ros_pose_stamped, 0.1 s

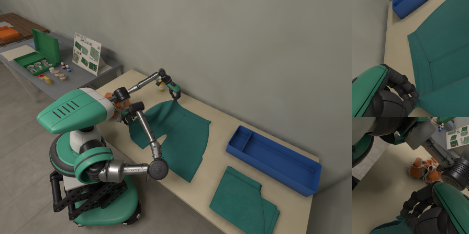R 346 9 946, 0 -1 -100, -29 96 -1, 0, tips 13 49 120, 26 54 123, 3 59 126, -12 53 122, -28 54 109. L 747 125 886, 0 0 -100, -57 82 0, 0, tips 15 -49 120, 23 -58 126, 5 -57 125, -12 -51 122, -27 -54 109. Base. Camera 225 -726 1761, 36 57 -74, 85 -52 1
right_pose: {position: {x: 0.3460, y: 0.0092, z: 0.9463}, orientation: {x: 0.144, y: -0.990, z: 0.006, w: 0.001}}
right_gripper: {position: 0.0000}
right_thumb: {thumb_x: 0.0135, thumb_y: 0.0491, thumb_z: 0.1203}
right_index: {index_x: 0.0261, index_y: 0.0538, index_z: 0.1235}
right_middle: {middle_x: 0.0033, middle_y: 0.0594, middle_z: 0.1259}
right_ring: {ring_x: -0.0125, ring_y: 0.0527, ring_z: 0.1221}
right_little: {little_x: -0.0275, little_y: 0.0541, little_z: 0.1095}
left_pose: {position: {x: 0.7470, y: 0.1248, z: 0.8863}, orientation: {x: 0.300, y: -0.954, z: 0.002, w: 0.002}}
left_gripper: {position: 0.0000}
left_thumb: {thumb_x: 0.0154, thumb_y: -0.0490, thumb_z: 0.1204}
left_index: {index_x: 0.0234, index_y: -0.0580, index_z: 0.1256}
left_middle: {middle_x: 0.0051, middle_y: -0.0573, middle_z: 0.1251}
left_ring: {ring_x: -0.0122, ring_y: -0.0514, ring_z: 0.1218}
left_little: {little_x: -0.0274, little_y: -0.0537, little_z: 0.1093}
base: {forward: 0.0000, left: 0.0000, turn_left: 0.000}

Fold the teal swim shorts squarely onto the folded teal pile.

right_pose: {position: {x: 0.3472, y: 0.0061, z: 0.9456}, orientation: {x: 0.144, y: -0.990, z: 0.003, w: 0.001}}
right_thumb: {thumb_x: 0.0210, thumb_y: 0.0799, thumb_z: 0.0995}
right_index: {index_x: 0.0203, index_y: 0.0377, index_z: 0.1149}
right_middle: {middle_x: 0.0047, middle_y: 0.0443, middle_z: 0.1189}
right_ring: {ring_x: -0.0124, ring_y: 0.0522, ring_z: 0.1220}
right_little: {little_x: -0.0274, little_y: 0.0540, little_z: 0.1095}
left_pose: {position: {x: 0.7483, y: 0.1215, z: 0.8855}, orientation: {x: 0.300, y: -0.954, z: -0.001, w: 0.002}}
left_thumb: {thumb_x: 0.0205, thumb_y: -0.0795, thumb_z: 0.1001}
left_index: {index_x: 0.0190, index_y: -0.0329, index_z: 0.1133}
left_middle: {middle_x: 0.0048, middle_y: -0.0455, middle_z: 0.1194}
left_ring: {ring_x: -0.0121, ring_y: -0.0513, ring_z: 0.1218}
left_little: {little_x: -0.0270, little_y: -0.0544, little_z: 0.1093}
base: {forward: 0.0112, left: -0.0260, turn_left: 0.000}
